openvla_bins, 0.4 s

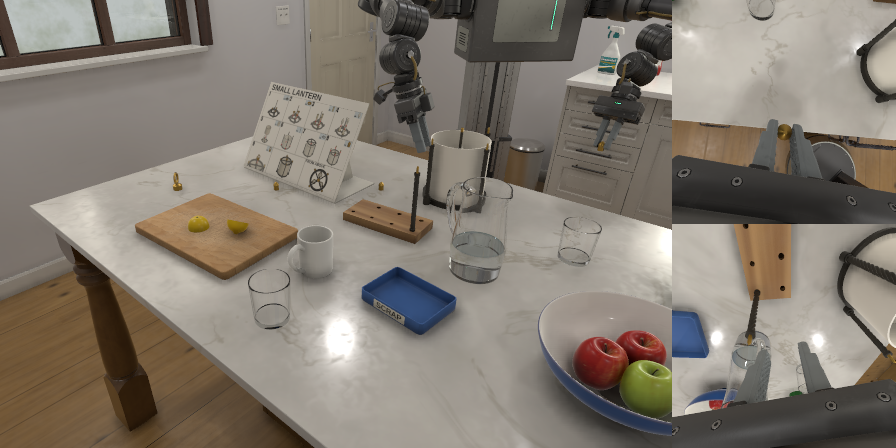R 209 -191 1138, 32 89 34, 43 -45 78, 34. L 725 -218 1293, -36 92 15, -67 -36 65, 16. Base. Camera 622, 0 -87 -48

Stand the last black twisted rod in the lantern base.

119 139 107 129 160 147 79 128 128 128 128 128 128 0 128 128 128
